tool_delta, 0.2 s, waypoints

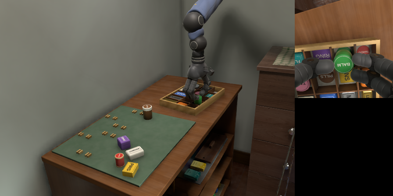R 212 532 1185, 1 100 1, -77 1 -63, 27, tips 0 -27 159, 15 23 160, -15 23 160. Camera 597, -3 40 91, 100 7 0

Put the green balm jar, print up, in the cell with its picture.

R499501514500499499485t500505498i500496498m500496498
